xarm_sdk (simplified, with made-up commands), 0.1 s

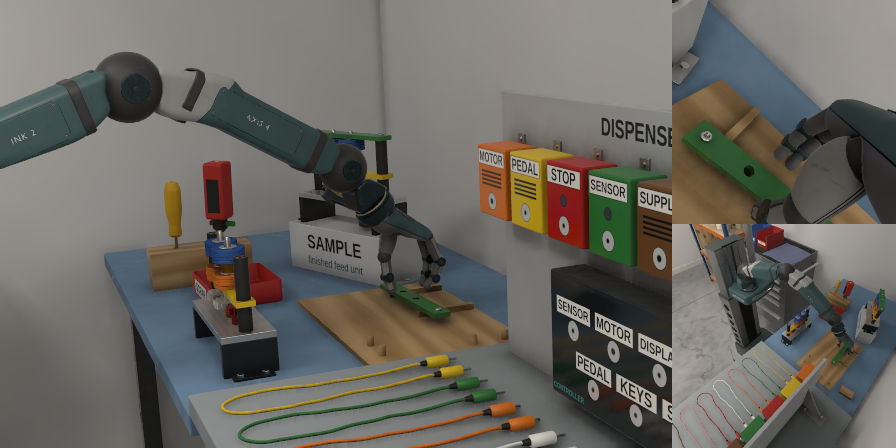R 817 42 868, 0 5 -100, 100 -3 0, 44, tips 15 17 125, 21 76 126, 4 76 126. Base. Camera 59 -1483 1320, 38 90 -20, 92 -40 -6
arm.set_servo_cartesian([816.9, 42.0, 867.7, 180.0, -2.8, 88.1])
arm.set_gripper_position(389)
arm.move_thumb(15.1, 17.4, 124.6)
arm.move_index(21.0, 76.4, 125.7)
arm.move_middle(4.2, 76.2, 125.5)
base.move(0.0, 0.0, 0.0)

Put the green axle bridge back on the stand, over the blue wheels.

arm.set_servo_cartesian([817.0, 42.0, 853.6, 179.9, -2.8, 88.1])
arm.set_gripper_position(326)
arm.move_thumb(15.1, 21.8, 124.1)
arm.move_index(21.0, 72.5, 125.2)
arm.move_middle(4.2, 73.3, 125.0)
